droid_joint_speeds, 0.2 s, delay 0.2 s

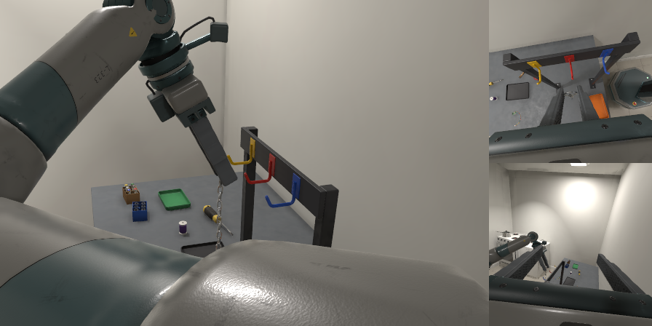R joints 72 -12 -22 137 -142 107 31, 474 124 1635, 57 82 -7, 82 -57 0, 128. L joints 47 70 -18 91 -87 98 -37, 585 544 1299, 30 -35 -89, -77 -64 -2, 30. Torso joints 940. Camera 18 326 1551, 89 29 -36, 32 -95 4

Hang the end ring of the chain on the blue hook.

[0.00, 0.00, 0.00, 0.00, 0.00, 0.00, 0.00, 0.00, -0.27, 0.20, 0.11, 0.49, 0.17, -0.23, 0.38, 0.79, 0.000]
